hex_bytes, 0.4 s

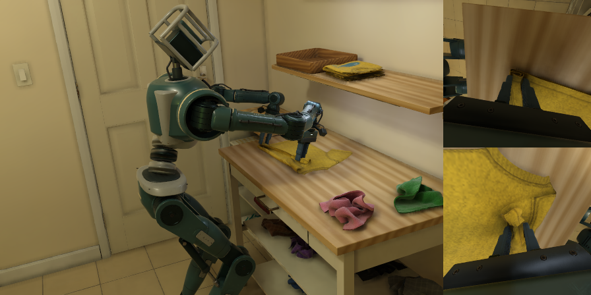R 262 715 1799, -29 95 -12, -62 -29 -73, 26. L 129 712 2029, -35 93 -13, 87 37 31, 22. Base. Camera 1524, -3 33 94, 100 9 0

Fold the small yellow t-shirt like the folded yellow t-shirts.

8037D87F383481680FC348018297FC7C88007FFCDD800800800
